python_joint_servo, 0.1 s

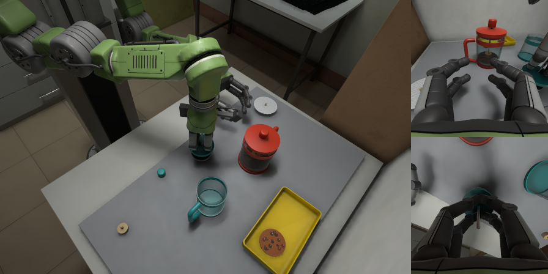R joints -22 23 69 15 50 -135 126, 579 1 74, 2 0 -100, 59 -80 1, 0, tips 18 -5 146, 18 4 146, -18 8 145, -18 -2 145. L joints 1 -41 52 95 34 -39 76, 578 150 88, 95 -21 -24, -21 -98 0, 36, tips 18 26 146, 18 -26 146, -18 -25 146, -18 26 146. Torso joints 692. Base. Camera 825 -265 600, -39 44 -81, 71 70 4
right.servo_j([-0.379, 0.401, 1.212, 0.265, 0.878, -2.360, 2.195])
right.gripper.move(0.000)
right.move_thumb(0.018, -0.005, 0.146)
right.move_index(0.018, 0.004, 0.146)
right.move_middle(-0.018, 0.008, 0.145)
right.move_ring(-0.018, -0.002, 0.145)
left.servo_j([0.019, -0.709, 0.912, 1.662, 0.595, -0.677, 1.335])
left.gripper.move(0.036)
left.move_thumb(0.018, 0.026, 0.146)
left.move_index(0.018, -0.026, 0.146)
left.move_middle(-0.018, -0.025, 0.146)
left.move_ring(-0.018, 0.026, 0.146)
torso.move(0.692)
base.move(0.000, 0.000, 0.000)

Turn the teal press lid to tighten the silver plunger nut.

right.servo_j([-0.378, 0.395, 1.177, 0.265, 0.865, -2.332, 2.551])
right.move_thumb(0.019, 0.002, 0.144)
right.move_index(0.018, -0.006, 0.142)
right.move_middle(-0.018, -0.001, 0.142)
right.move_ring(-0.018, 0.006, 0.142)
left.servo_j([0.019, -0.703, 0.917, 1.656, 0.594, -0.686, 1.342])
left.move_thumb(0.018, 0.025, 0.146)
left.move_index(0.018, -0.025, 0.146)
torso.move(0.690)
